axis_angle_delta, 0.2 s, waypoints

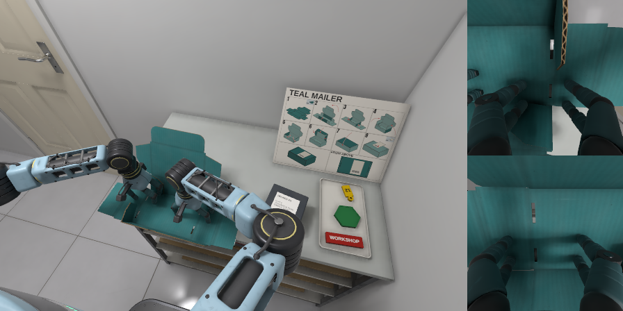R 453 -88 816, 0 0 -100, 1 100 0, 97, tips 18 -56 132, 19 56 132, -19 54 132, -19 -57 131. L 468 90 827, 0 -5 -100, 2 100 -5, 56, tips 19 36 132, 19 -36 131, -19 -37 131, -19 36 131. Base. Camera 148 -316 1548, 61 17 -78, 25 -97 -1

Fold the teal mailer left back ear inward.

right position: -0.1 -0.1 -0.9; rotation: -0.62 0.76 0.19 0.4; gripper: 9.8; thumb: 0.0 -0.1 0.0; index: 0.0 0.1 0.0; middle: 0.0 0.3 0.0; ring: 0.0 0.0 0.0
left position: -0.4 -0.4 -0.1; rotation: -1.00 0.07 0.00 2.5; gripper: 6.7; thumb: 0.0 0.5 0.0; index: 0.0 -0.5 0.0; middle: 0.0 -1.0 -0.1; ring: 0.0 0.5 0.0
base: 0.0 0.0 0.0
